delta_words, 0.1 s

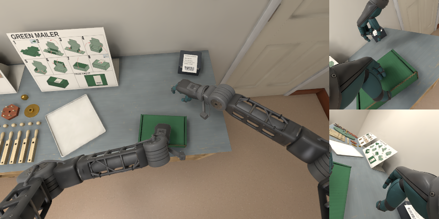R 63 665 330, -25 95 19, -77 -31 56, 26, tips 15 16 125, 15 71 125, 6 44 74, -10 40 66. L 3 712 137, 0 99 -12, -11 -12 -99, 45, tips 15 -17 124, 21 -77 125, 4 -76 125, -12 -79 122. Base. Head 0 69. Camera 1617, 0 93 36, 100 0 0

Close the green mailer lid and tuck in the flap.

R right 8 up 3 away 11 tipaway 4 cw 12 tipleft 3 close 4t500505500i500501500m500500501r500500501 L up 19 near 3 tipnear 1 open 2t500501500i501500500m500498500r500500500 B500500500 E501500
